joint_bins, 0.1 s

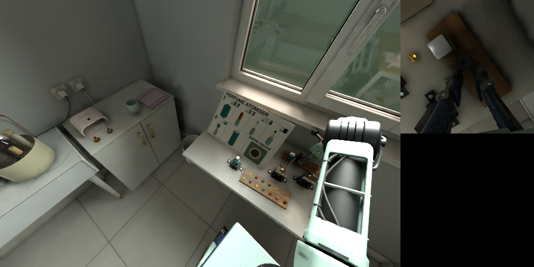R joints -18 74 -29 60 44 54 82, 675 81 52, 3 12 -99, 98 -18 1, 20. Torso joints 388. Base. Camera -28 190 798, 43 45 -78, 72 -69 0

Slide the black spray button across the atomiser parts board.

128 125 130 136 133 122 133 37 128 128 128 128
